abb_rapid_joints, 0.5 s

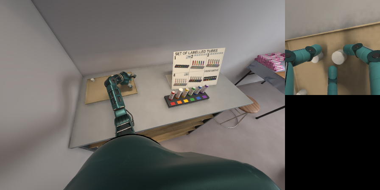R joints -4 35 79 -52 -65 -130, 681 -93 40, 35 -36 -87, -61 62 -50, 46, tips 0 -32 153, 27 16 153, -28 16 153. Torso joints 605. Base. Head -18 53. Camera 100 -23 641, 56 -19 -80, -32 -95 0
MoveAbsJ [-4.0,35.3,78.5,-52.1,-65.5,-130.0], vmax, fine, tool0;
g_MoveTo 46.5;
Set_thumb [0.0,-31.6,152.6];
Set_index [27.0,15.6,152.7];
Set_middle [-27.5,15.9,152.5];
Set_torso [605.0];
Set_base [0.0,0.0,0.0];
Set_head [-18.4,53.5];

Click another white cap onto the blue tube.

MoveAbsJ [-3.9,35.0,77.0,-52.7,-64.3,-128.4], vmax, fine, tool0;
g_MoveTo 40.1;
Set_thumb [0.0,-32.2,152.7];
Set_index [20.1,11.6,154.7];
Set_middle [-21.5,11.9,154.5];
